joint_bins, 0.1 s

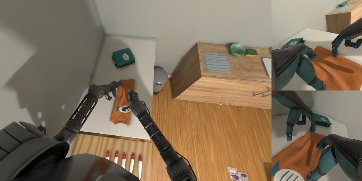R joints 16 4 -63 88 3 -54 42, 381 171 59, -10 22 -97, 88 48 2, 88, tips 15 -5 125, 23 98 125, 6 98 126, -10 40 66. L joints -24 12 7 116 27 -55 -2, 398 279 72, 2 -21 -98, -100 1 -3, 88, tips 15 5 124, 24 -98 125, 6 -98 125, -10 -40 66. Torso joints 496. Base. Camera 209 26 834, 32 17 -93, 47 -88 0

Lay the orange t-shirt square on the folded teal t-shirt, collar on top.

127 127 130 126 123 128 133 234 128 128 128 128 128 128 128 128 128 128 128 128 124 127 126 130 119 132 141 232 128 128 128 128 128 128 128 128 128 128 128 128 128 128 128 128
